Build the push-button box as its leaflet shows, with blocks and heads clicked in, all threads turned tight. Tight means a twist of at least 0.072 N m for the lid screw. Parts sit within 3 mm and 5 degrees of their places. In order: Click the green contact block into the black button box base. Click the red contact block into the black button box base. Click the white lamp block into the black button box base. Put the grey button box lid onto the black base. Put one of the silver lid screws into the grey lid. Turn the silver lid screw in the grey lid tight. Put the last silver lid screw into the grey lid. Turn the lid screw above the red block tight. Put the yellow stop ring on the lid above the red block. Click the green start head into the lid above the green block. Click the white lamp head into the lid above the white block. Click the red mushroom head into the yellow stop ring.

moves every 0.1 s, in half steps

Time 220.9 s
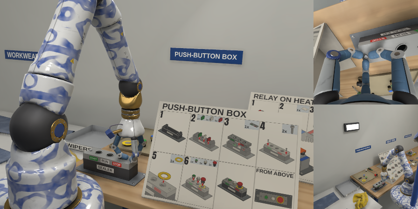C514 R480601473500600500456500590015t500484633i513508633m487508633e458473430

R500500500500394498500
R500500500500394500500t500503500i498499500m502499500
R500500500498394500500t500505500i496498500m504498500
R500500500498394498500t500505500i496498500m504498500
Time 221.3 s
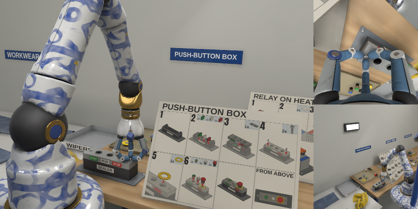C514 R480601473500600500406500534011t500487633i512507633m488507633e462473428

R500500500500392498500t500505500i496497500m504497500e515502492
R500500500500400500500t500505500i496497500m504497500
R500498500500436500500t500501500i499500500m501500500
R500500500500476500500t500502498i497498497m504499497
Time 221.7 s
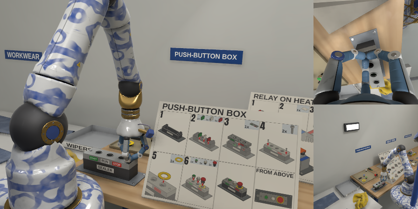C514 R480601473501600500405501469004t500491633i509506634m491505634e466473426

Rt500502497i495497496m505498496
Ri496497496m505498496
R500500500500508500500
R500500500500544500500
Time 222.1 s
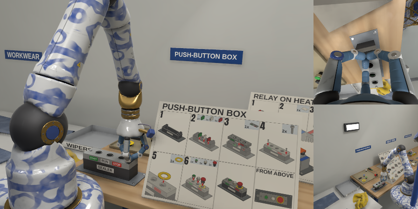C514 R480601473501600500405501469004t500491632i509505632m491505632e466473426

R500500498500584502500
R500500498500604502500
R500502498500608500500t500503498i494498496m506497496
R500502498500608500500
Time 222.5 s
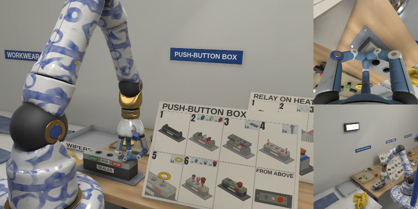C514 R480601473501600500406500535004t500491632i509504632m492505632e462473428

R500502498500608500500t500504497i492497495m507496494
R498502500500608502500
R498502500500608502500t500505497i491496494m508495494
R498502500500608500500
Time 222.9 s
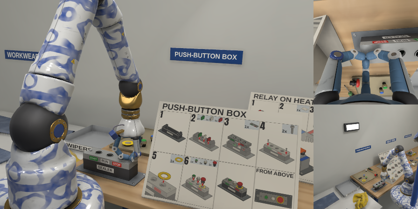C514 R480601473500600500458500591003t500491632i509504632m492505632e457473430

R500502500500608500500
R498502500500608500500
R498502500500610500500
R498502500500608500500
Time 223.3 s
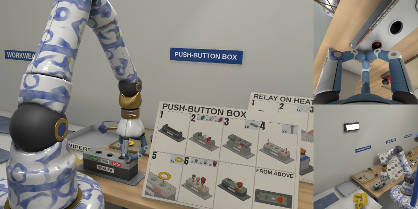C514 R480601473500600500536500593003t500491632i509504632m492505632e453473433

R500502500502608500500e472504516
R500502500502608500500
R500502500500608500500
R500502502500608502500
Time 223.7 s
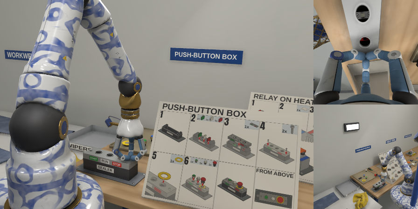C514 R480601473500600500591500541003t500491632i509504632m492505632e447474436

R500502502500608500500
R500504500500608500500
R500504500500608500500
R500504500502608500500i491497494m508494493
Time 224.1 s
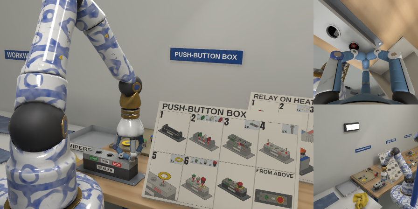C514 R480601473500600500594500465003t500491632i509504632m492505632e442475439

R500504500500608500500
R500504500500608500500
R500504500500600500500t500504498i493498496m506496495
R500502498500562500500t500501499i498499498m502498498
